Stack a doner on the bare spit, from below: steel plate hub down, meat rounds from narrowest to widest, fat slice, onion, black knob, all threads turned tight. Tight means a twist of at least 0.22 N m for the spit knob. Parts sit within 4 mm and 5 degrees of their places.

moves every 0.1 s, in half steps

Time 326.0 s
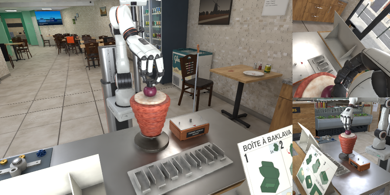C523 R504557437500600501577501436033t522537676i534591677m509592678r486557588l470557578e456502556

R496496501496558499500m499489496r499501496l500501497
R496498501496558499500
R496496501498558502500r499501496l500501497
R498496500498558502500
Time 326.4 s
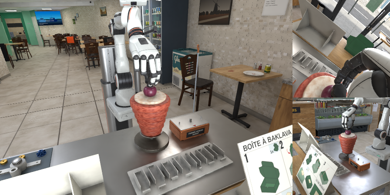C523 R504557437500600501537501407033t522538676i534591678m509592678r486558583l469558575e453503562

R498496500498558500500
R498496502498560500500t499515497r500502498l500501499
R498496502498566502500
R498496500498572502500
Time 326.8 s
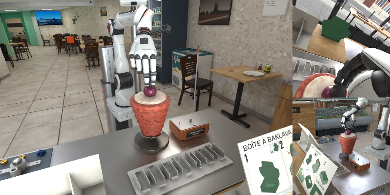C523 R504557437501600500492500400033t522538676i534591678m509592679r486560580l469560573e451503561

R498496500500578500500
R498496500502586500500
R498496502502592502500
R498498502502592502500
